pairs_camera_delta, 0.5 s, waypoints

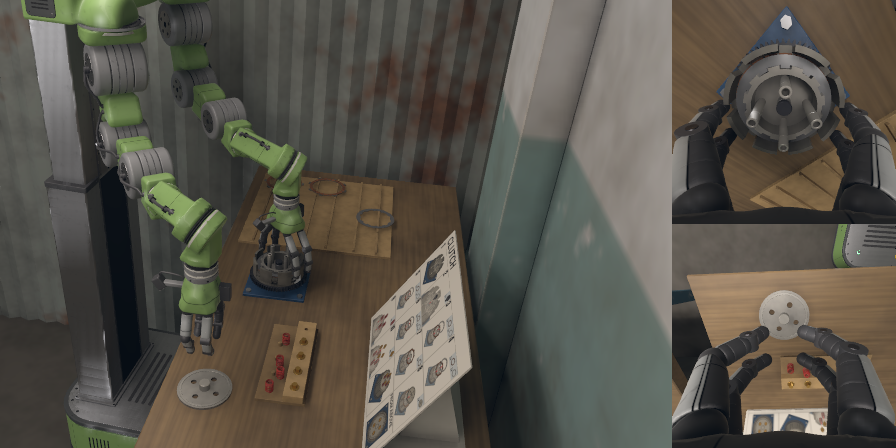R -250 218 1263, -7 86 51, 10 -50 86, 31, tips 18 -24 147, 18 23 146, -18 23 146, -18 -23 146. L -125 80 1635, -6 85 53, -64 -44 63, 124, tips 19 71 147, 18 -69 147, -18 -66 147, -18 66 147. Base. Camera 975, 8 -86 -51

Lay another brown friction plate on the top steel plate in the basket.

R: position x=+0 y=+0 z=+0 rotation rx=-0.1 ry=+0.1 rz=-0.1 grip=+1 index index_x=+0 index_y=+0 index_z=+0 middle middle_x=+0 middle_y=+0 middle_z=+1 ring ring_x=+0 ring_y=+0 ring_z=+0 | L: position x=+14 y=-54 z=+22 grip=+2 thumb thumb_x=+0 thumb_y=+1 thumb_z=-1 index index_x=+0 index_y=-2 index_z=-1 middle middle_x=+0 middle_y=-5 middle_z=+0 ring ring_x=+0 ring_y=+5 ring_z=+0 | base forward=+0 left=+0 turn_left=+0.0
